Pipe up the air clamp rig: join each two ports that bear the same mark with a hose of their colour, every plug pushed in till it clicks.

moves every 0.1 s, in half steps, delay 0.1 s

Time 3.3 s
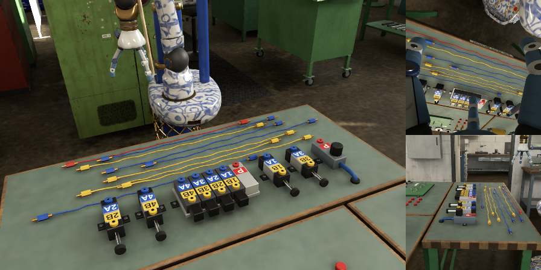C532 R439607532500600500598500522142t500418647i571541647m429541647e456542612

hold
B504496505
B513488518
B525478535
B533470546
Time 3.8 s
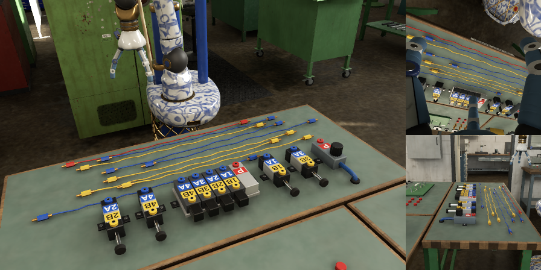C532 R440607528500600500597500525142t500418647i571541647m429541647e454542609

B536468549
B532472544
B522480531
B510491514
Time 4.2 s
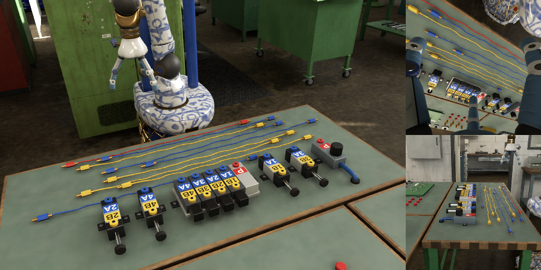C532 R444607508500600501593499538142t500418647i571541647m429541647e448542592

hold
hold
hold
hold
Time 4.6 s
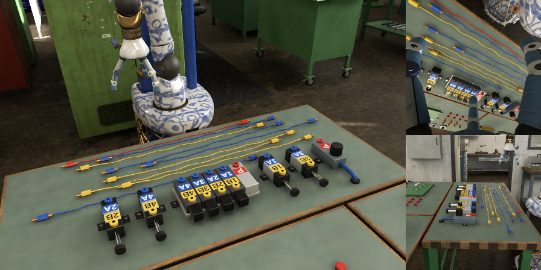C532 R445607507500600500592500539142t500418647i571541647m429541647e448542588

hold
hold
R500504500
R500518500e500518500
R500534500e500536500
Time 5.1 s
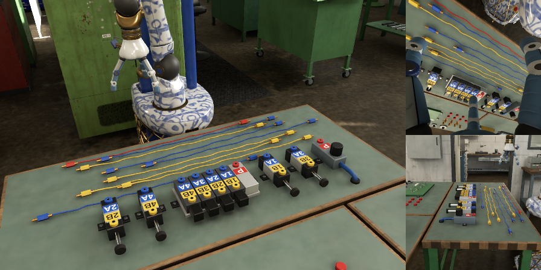C532 R445607507500600500592500539142t500418647i571541647m429541647e447542588

R500546500e500546500
R500550500e500544500
R500550500e500542500
R500542500e500542500
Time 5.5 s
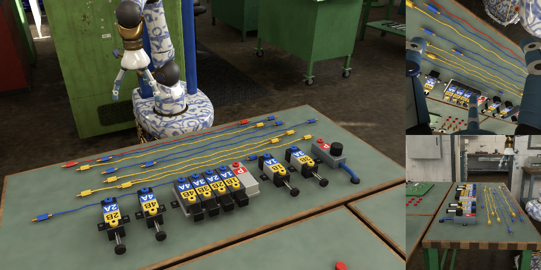C532 R445617507500600500592500539142t500418647i571541647m429541647e448550588

R500528500e500542500
R500512500e500526500
hold
hold
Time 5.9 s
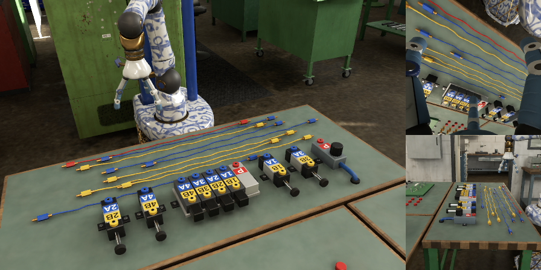C532 R445623507500600500592500539142t500418647i571541647m429541647e447558588

hold
hold
R502502499504512501500t500503500i497499500m503498500
R507502497510524502500t500509500i493496500m507496500
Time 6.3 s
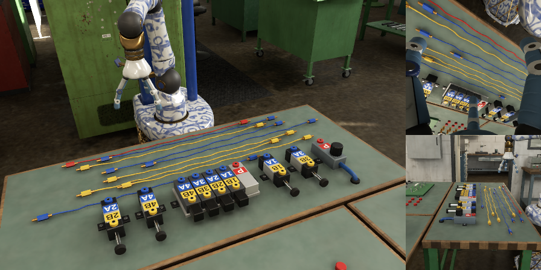C532 R445623507500600501592499538142t500418647i571541647m429541647e448558588

R513504495513536505500t500512500i490494500m510494500
R518506494513542505500t500510500i491494500m509495500
R520508492515544506500t500507500i491495500m509495500
R525508491515546506500t500505500i491495500m509495500
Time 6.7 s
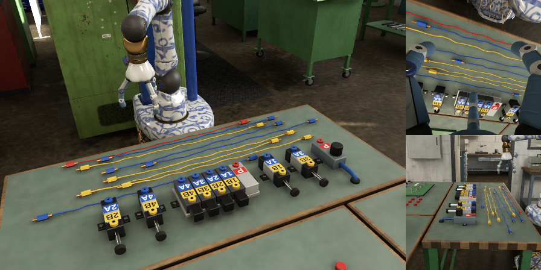C532 R448624506499599510599500512121t500431647i559534647m441534647e458558582

R531510489516546504500t500505500i491495500m509495500
R533510489516544504500t500506500i491495500m509495500
R536512488515544506500t500507500i491495500m509495500
R538514486515546506500t500508500i491495500m509495500e555528449
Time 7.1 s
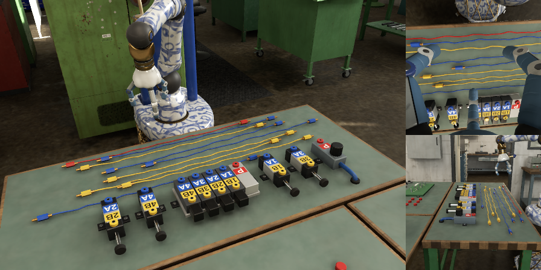C532 R454626504500598522598505479099t500439647i548528647m452528647e471561571

R542514487516546504500t500508500i490494500m510494500
R544516486516544504500t500508500i490494500m510494500
R546516486516544504500t500508500i490494500m510494500
R547518484516546504500t500508500i489494500m511494500
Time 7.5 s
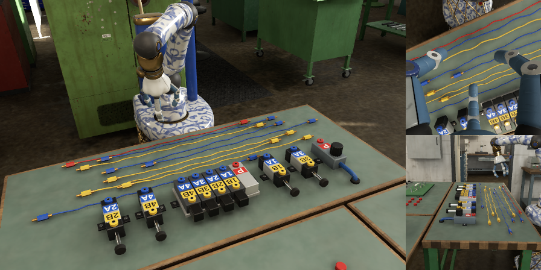C532 R464629502506594532585513449075t500449647i537521647m463521647e481567561

R549518483516546504500t500511500i489493500m511494500
R551520483516544504500t500512499i489493499m511493499
R553520484516544504500t500513499i488493499m512493499
R553520484516546504500t500513500i495497500m505497500e502514476
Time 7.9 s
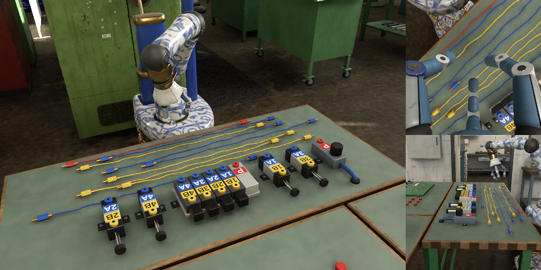C532 R475633498514590540563523426046t500462647i524513647m476514647e487573552

R553520484516546504500t500512500i496498500m504498500e488504483
R553520486514546503500t500512500i497498500m503498500e487504485
R555522484514546503500t500503499i494497498m506496498e495510485
R553522484516546504500t500511495i481489491m519489491e495508487
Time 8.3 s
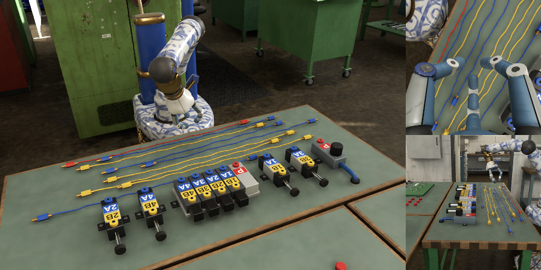C532 R487638495525586544534534413026t500478647i518510647m482510647e487576548

R553522484516546504500t500503500i499500500m501500500e497506487
R553520486514546503500t500509497i491495495m509495495e496504491
R550520487513546505500t500496503i509505504m491505504e501506494
R548520487513546505500t500497502
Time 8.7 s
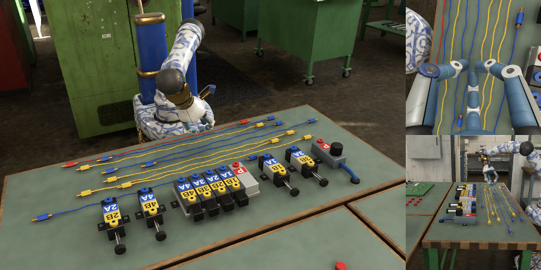C532 R498642492537582543503546411007t500485644i508505642m492505642e487578545

R550520487516546504500
R548520487516546504500
R544520488516546504500
R542520489514546503500
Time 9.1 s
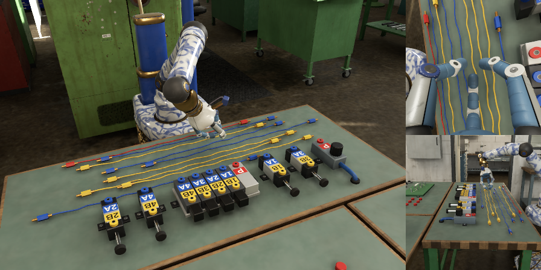C532 R509647489548579539472555421022t500481646i516509646m484509646e489580544

R539518491514546503500
R537518492515546506500
R534516494515544506500e519500515
R530516493514544503500e521498517
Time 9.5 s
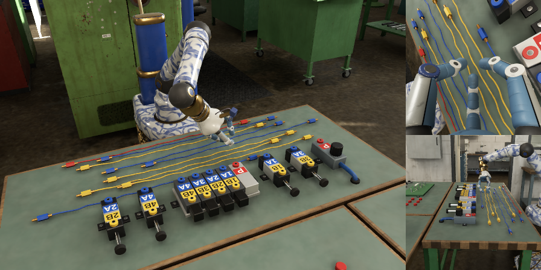C532 R518651487556577530447562442022t500481647i517509646m483509646e492580545

R526516494514546503500
R521514497515546506500
R516510500513540505500
R513508499510532502500
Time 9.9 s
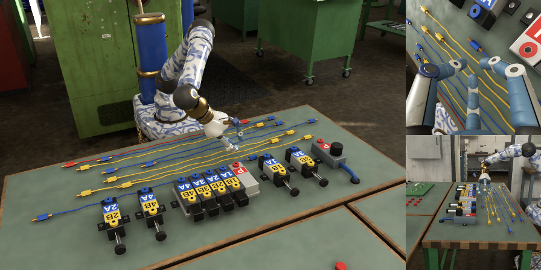C532 R523654486562576519430564470022t500481647i517509646m483509646e496579549

R508508500506522501500
R506508499504512501500
R504504501501506502500
R500502498
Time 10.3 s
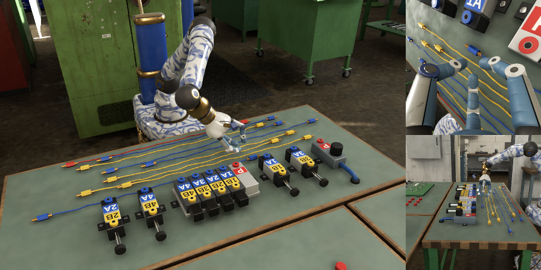C532 R525656485563576514426565483022t500481647i517509646m483509646e497578552

R500500500500500500500
hold
R502502500500500498500
R517518506501504494500
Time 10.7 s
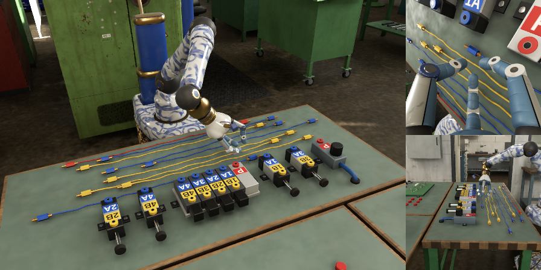C532 R525656485563576514425564484022t500481647i517509646m483509646e497578552

R533536510503510488500
R535550510501512486500e516516493
R527554508501510486500e517520488
R518548504
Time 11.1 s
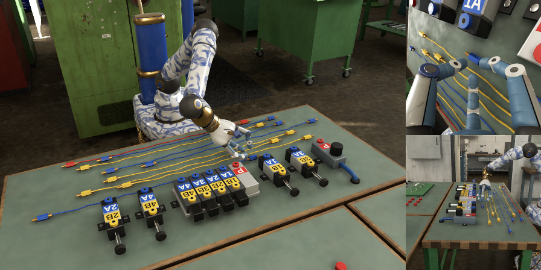C532 R531662487569572511429570489022t500481647i517509646m483509646e499580551

R512536503
R508524502
R506516501
hold
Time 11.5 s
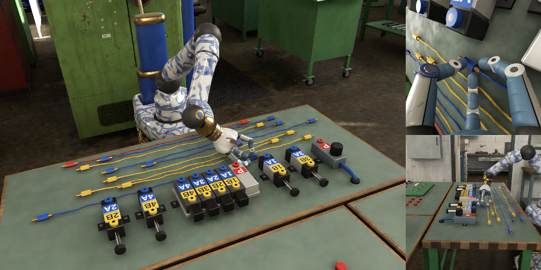C532 R534670487572569510431572490021t500481647i516508646m484508646e501583549

Rm500503501
R504506501i500504502m500504502
Rm500505502
Rt500502500i490497500m510497500
Ri483495493m517495493
Ri486496493m515496493
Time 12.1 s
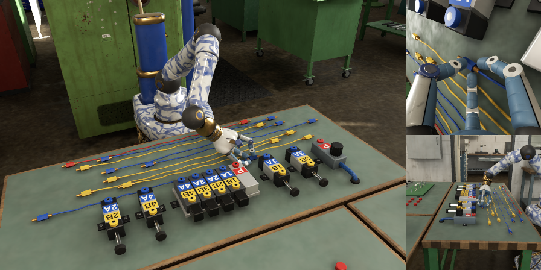C532 R534671487571569510431572490017t500481647i514505646m486505646e501583549

Ri491501496m510500495
Rt500501500
hold
Rt500501500i492502497
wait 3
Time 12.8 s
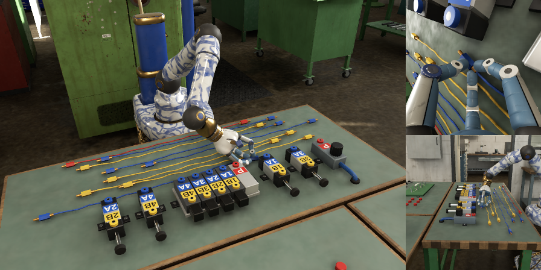C532 R534671488571569510431572490009t500483647i510504645m491503644e502584549

R500488500
R499476498498498500500
R497476497489490504500
R495480497480482508500
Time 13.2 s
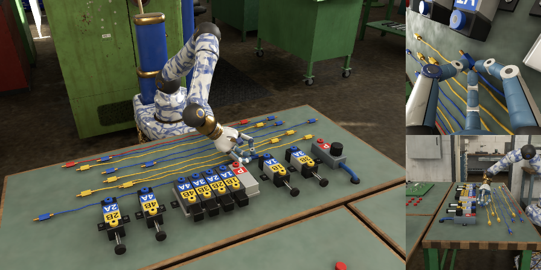C532 R534669487571570510431572489009t500483647i510505645m491504644e501582549

R493480494473474512500
R488478489470470514500
R485476486468470515500e504492517
R483476486466470515500
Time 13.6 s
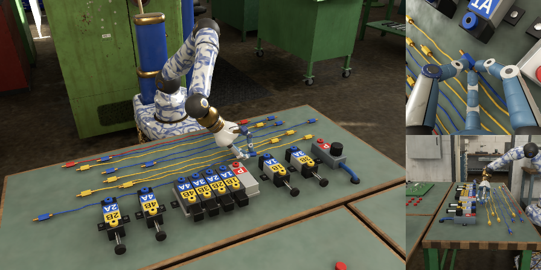C532 R532664485563577508431561462009t500483647i510505645m491504644e500580553

R479474483466468515500
R476474480468468513500
R474474478468470513500
R472472477466470515500
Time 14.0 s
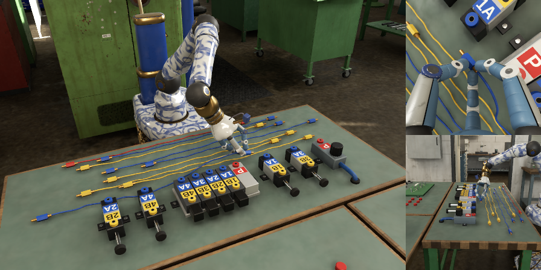C532 R527659481554584501438541433009t500483647i510505645m491504644e500577556

R470472477466468515500
R469474476466468515500
R469474474468470515500
R469474474468470515500e493490513
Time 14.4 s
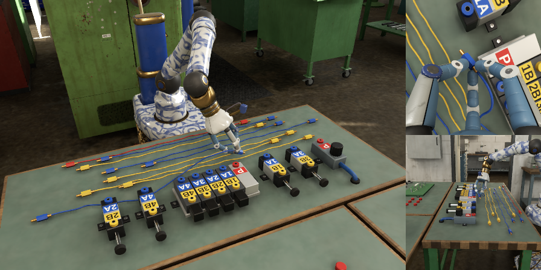C532 R520654476546588491453515413009t500483647i510505645m491504644e497574559

R467476474466470515500e491490512
R467476474466468513500
R467478476468468513500
R467480476468470515500
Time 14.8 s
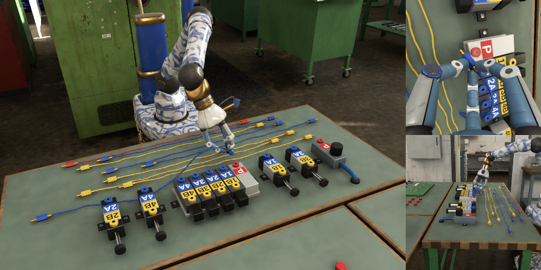C532 R513649470541589479474489404009t500483647i510505645m491504644e494572562

R470482477466470515500
R470484477466470515500
R472486479466470515500
R473488482466468515500
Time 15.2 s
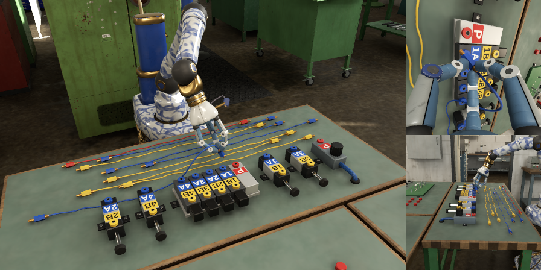C532 R507645465537586466498464407009t500483647i510505645m491504644e490569564

R475490482466468515500
R477494482468470515500e478488507
R482498488468470515500e478490507
R486502491468470513500e474490506
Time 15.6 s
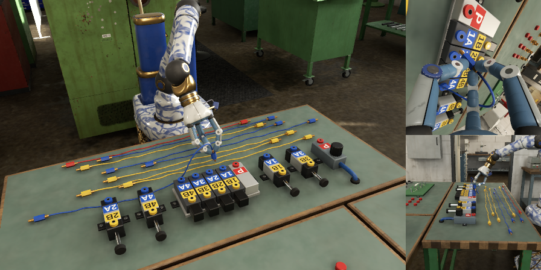C532 R502643460538580454523444421009t500483647i510505645m491504644e484566566

R489502493471472512500e474492504
R491504496475478511500
R495506497484486507500
R497506497491492504500
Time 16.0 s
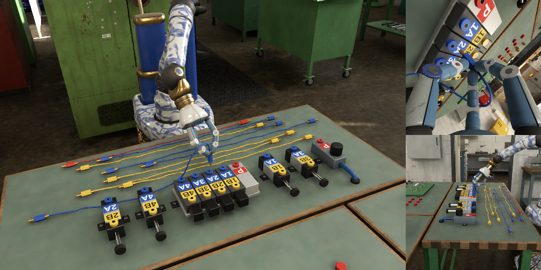C532 R500644459541573446541432439009t500483647i510505645m491504644e479564567

hold
hold
hold
R499506504500498500500
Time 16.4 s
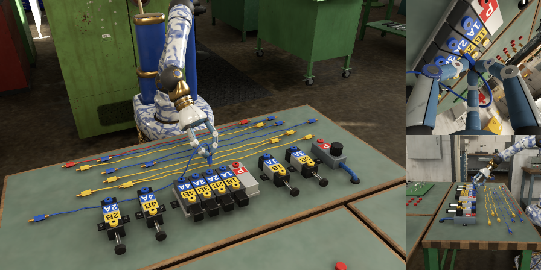C532 R499645459541572445543431442009t500483647i510505645m491504644e478564567

R498514508500498502500
R498516508
R498514508500500502500
R500512502
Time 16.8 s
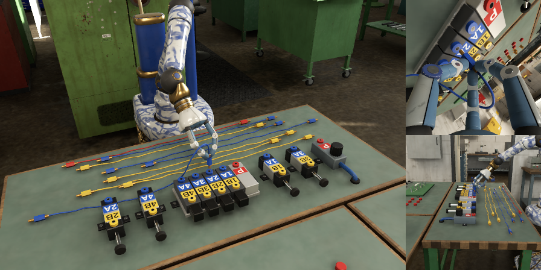C532 R499647460541573445545431443009t500483647i510505645m491504644e478564567

R500510498
R501510494
R499508494
R499508496
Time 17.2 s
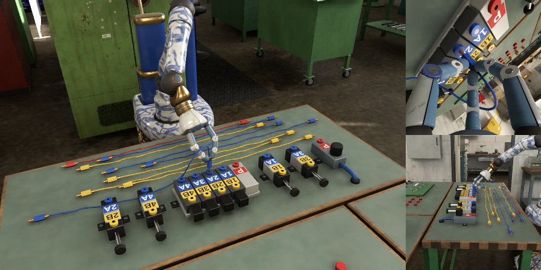C532 R499650459541573445545431443009t500483647i510505645m491504644e479564565

R500508500
hold
hold
R500502500
hold
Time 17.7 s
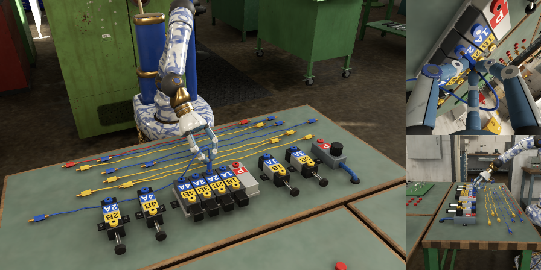C532 R499651459541573445545431443010t500483647i510506645m491505645e479565565

hold
R500510500
R500518500
R500524502500500500500
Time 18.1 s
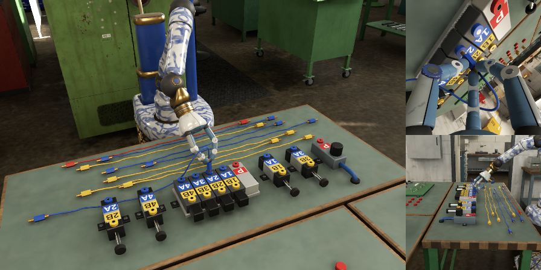C532 R499651459541573445545431443010t500483647i510507645m491505645e479565564

R500526502
R497528503t500499500i492496496
R499532504i492493496m509493495
R500538502i492493496m509492495
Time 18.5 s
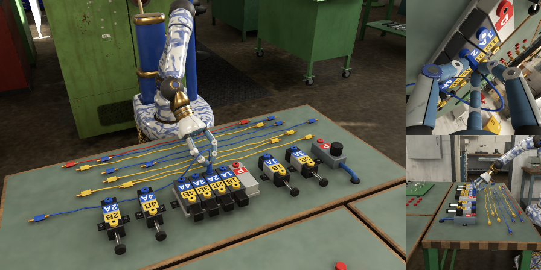C532 R498654460541572444544430444015t500483647i510513646m491511645e479565563

R500538500
R500536498i493493497m506493497
R505530497
R508520494
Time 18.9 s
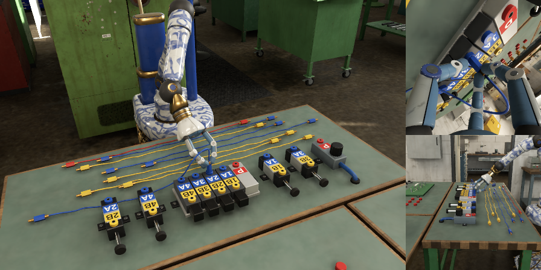C532 R497656461542571443544429444022t500482647i511518646m492516645e479565563

R509508490
R509500488
R509494488
R506492491i493496497m506496497
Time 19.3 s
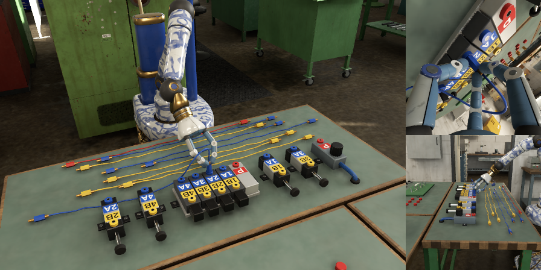C532 R498655460541572444544430444016t500482647i511512645m492511644e479565563

R503494495i493499498m506500498
R503496497m506501498
Ri494500498m505500498
hold
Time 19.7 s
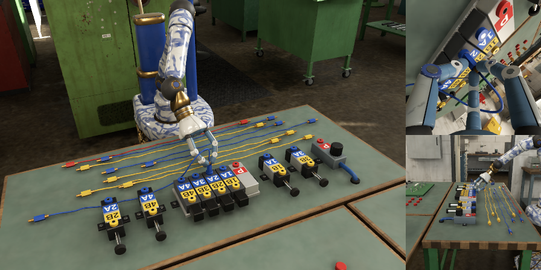C532 R499654459541573445545431443011t500482647i511508645m491506644e479565563

R500498498
Rt500499500i506503501m492505503
Ri508503502m490506503
R500498500t500499500i508504502m490506503
R497496503i503501501m496502501
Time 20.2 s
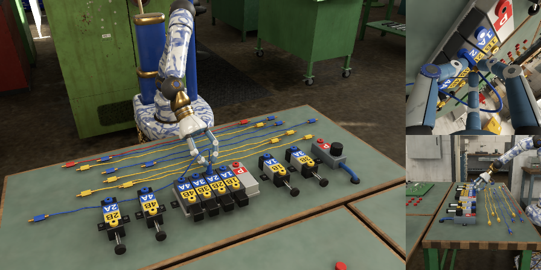C532 R499653459541573445545431443018t500482647i515509646m486508646e479565563

R494490507m500499500
R491484512i499499500m502499500
R488478518
R481472520501498504500
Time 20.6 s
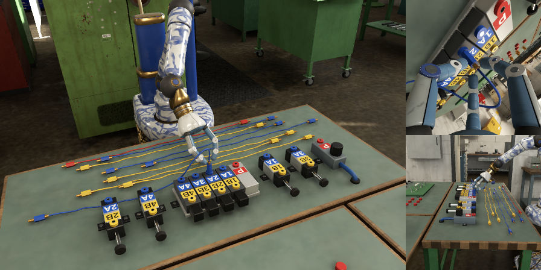C532 R498651460541573445545431443023t500481647i518510647m483510647e478564565

R477468517502494509500
R474476506506488520500e504498509
R466486494509482531500e525508489
R452492485512478538500e533516473
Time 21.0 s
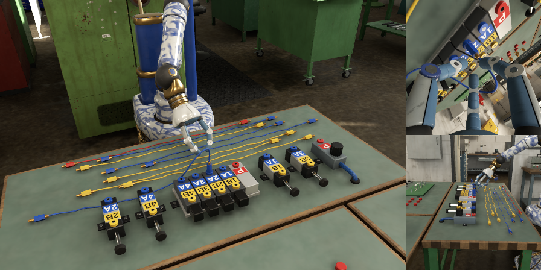C532 R493645464538576448552436444022t500481647i517509647m484510647e475562570

R435496479511476540500
R422498474511476540500
R415502470511476540500
R405504466511476540500
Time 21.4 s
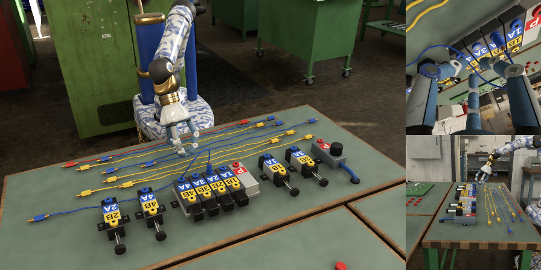C532 R480645460523589460577458451022t500481647i517509647m484510647e480566562

R398506462511476540500e510540430
R392508461511476540500e505544427
R388512460511478540500
R387514457509478539500
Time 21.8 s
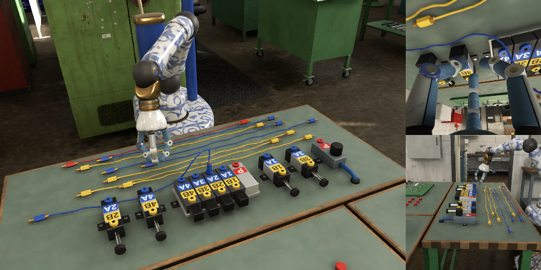C532 R458646452503595470593486465022t500481647i517509647m484510647e482574547

R389514458509476539500
R389514458509476539500
R389516458509476539500e479554442
R393518459509476541500
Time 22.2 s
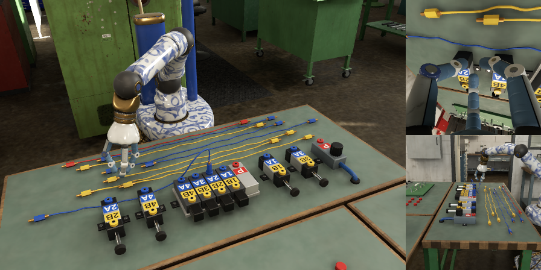C532 R433649444481595476597515482022t500481647i517509647m484510647e477584533

R398520460511476542500
R406518464511476542500
R414520466509476541500
R427520471509474541500
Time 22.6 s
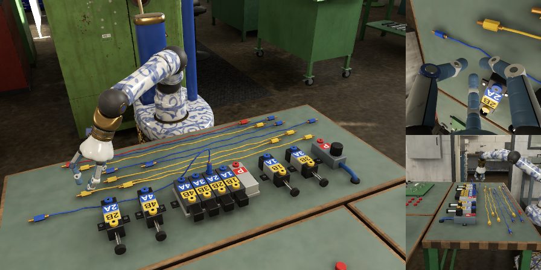C532 R410654435458588479590543502022t500481647i517509647m484510647e471595522

R438518473509474539500
R455516479506478534500
R472512487505482530500
R485510492503488521500
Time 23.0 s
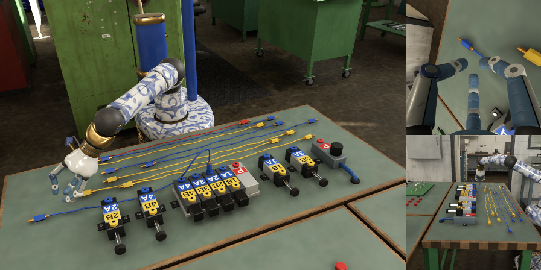C532 R396658430439576476573565520022t500481647i517509647m484510647e470603518

R491508494501492513500
R497506497
hold
hold
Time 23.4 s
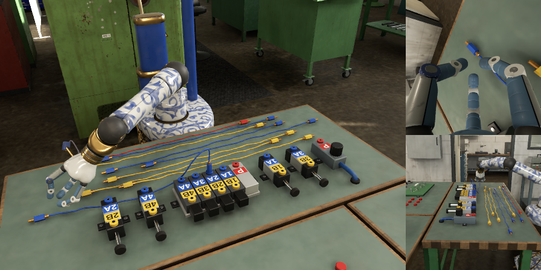C532 R393659429433570473564572526022t500481647i517509647m484510647e473605517

hold
R479512493e485518486
R458526484500502500500
R455542481
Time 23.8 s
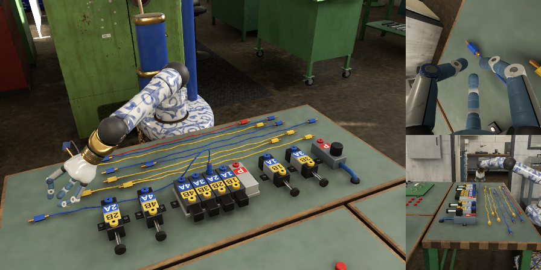C532 R392660428433569473564572526022t500481647i517509647m484510647e472607516

R464546486
R478540491
R485530494
R493522496
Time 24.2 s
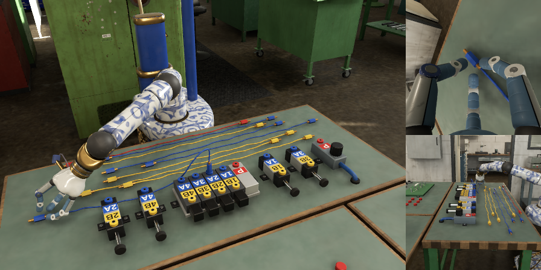C532 R384669425433570474565572526022t500481647i517509647m484510647e465614512

R495514497
R496510499
Ri500503500
Rm498504501
